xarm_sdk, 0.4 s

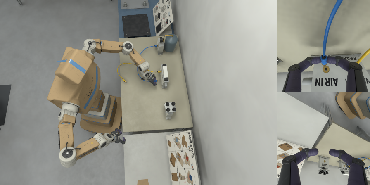R 399 -310 193, 34 29 -89, -65 76 0, 26, tips 0 -21 130, 0 21 131. L 585 256 50, 48 12 -87, -25 97 0, 9, tips 0 14 129, 0 -12 130. Base. Camera 536 -451 1642, -5 33 -94, 98 19 1
right.set_servo_cartesian([398.9, -310.0, 193.5, -180.0, 26.7, -139.8])
right.set_gripper_position(174)
right.move_thumb(0.0, -21.4, 130.4)
right.move_index(0.0, 21.0, 130.7)
left.set_servo_cartesian([585.2, 255.7, 50.0, -179.8, 29.5, -165.4])
left.set_gripper_position(63)
left.move_thumb(0.0, 13.8, 129.0)
left.move_index(0.0, -12.1, 130.0)
base.move(0.0, 0.0, 0.0)

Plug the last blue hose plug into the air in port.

right.set_servo_cartesian([398.8, -310.0, 193.5, -180.0, 26.7, -139.8])
right.set_gripper_position(171)
right.move_thumb(0.0, -21.7, 129.7)
right.move_index(0.0, 20.8, 131.0)
left.set_servo_cartesian([588.5, 257.1, 50.2, -179.7, 29.5, -165.2])
left.set_gripper_position(0)
left.move_thumb(0.0, 5.4, 124.1)
left.move_index(0.0, 2.9, 120.5)
